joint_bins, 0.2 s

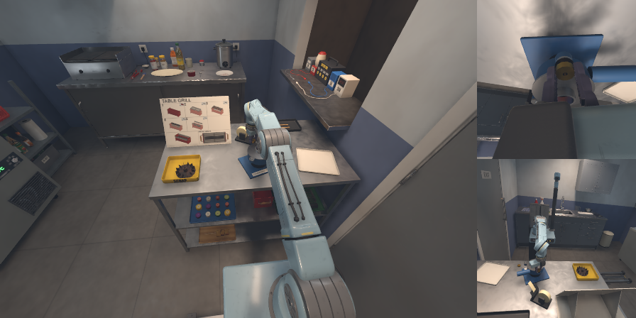R joints -3 67 -1 38 -25 89 -53, 774 27 983, 1 0 -100, 48 -88 1, 24. Torso joints 591. Base. Head -6 44. Camera 22 177 1582, 71 -7 -70, -10 -100 0

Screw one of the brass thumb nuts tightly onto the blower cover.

124 134 113 114 138 138 203 65 128 128 128 128 128 128
